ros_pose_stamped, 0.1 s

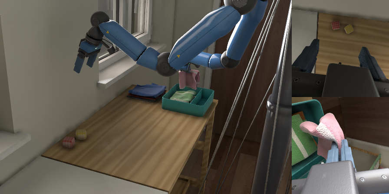R 479 -524 203, 3 -74 -67, 3 -67 74, 8. L 686 297 412, 38 0 -93, 1 -100 0, 84. Base. Camera -154 1469 875, 39 -84 -39, -90 -43 4
right_pose: {position: {x: 0.4794, y: -0.5237, z: 0.2026}, orientation: {x: 0.915, y: 0.020, z: 0.008, w: 0.404}}
right_gripper: {position: 0.0076}
left_pose: {position: {x: 0.6862, y: 0.2973, z: 0.4119}, orientation: {x: 0.981, y: 0.004, z: 0.192, w: 0.000}}
left_gripper: {position: 0.0838}
base: {forward: 0.0000, left: 0.0000, turn_left: 0.000}

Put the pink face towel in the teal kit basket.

right_pose: {position: {x: 0.4793, y: -0.5132, z: 0.1873}, orientation: {x: 0.913, y: 0.020, z: 0.008, w: 0.408}}
right_gripper: {position: 0.0064}
left_pose: {position: {x: 0.6861, y: 0.2976, z: 0.4119}, orientation: {x: 0.981, y: 0.004, z: 0.192, w: 0.000}}
base: {forward: 0.0000, left: 0.0002, turn_left: 0.000}
